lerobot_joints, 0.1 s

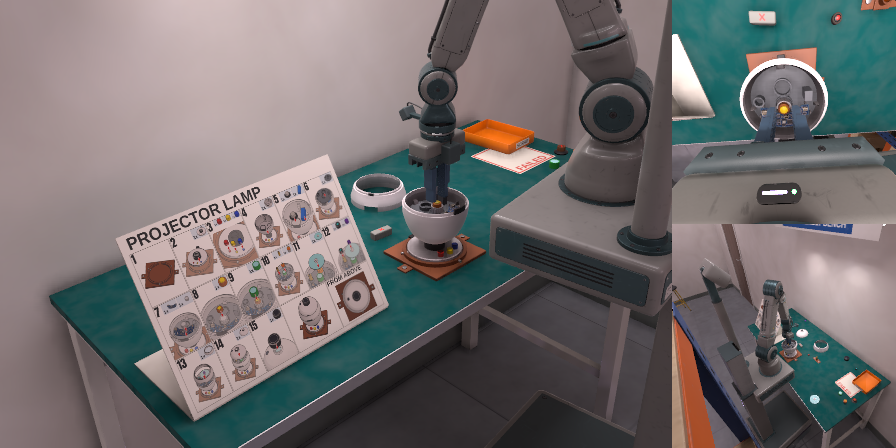R joints -18 20 10 142 -9 19 43, 335 142 142, -1 0 -100, -12 -99 0, 22. Torso joints 590. Base. Camera -411 1208 790, 61 -63 -48, -74 -67 -5
{"j1.pos": -18.4, "j2.pos": 19.9, "j3.pos": 9.5, "j4.pos": 141.7, "j5.pos": -9.2, "j6.pos": 19.3, "j7.pos": 43.1, "grip.pos": 20, "t1.pos": 590.1, "forward.pos": 0.0, "left.pos": 0.0, "turn_left.pos": 0.0}

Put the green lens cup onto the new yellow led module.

{"j1.pos": -13.4, "j2.pos": 15.5, "j3.pos": 11.4, "j4.pos": 142.1, "j5.pos": -7.1, "j6.pos": 23.4, "j7.pos": 37.8, "grip.pos": 20, "t1.pos": 590.1, "forward.pos": 0.0, "left.pos": 0.0, "turn_left.pos": 0.0}
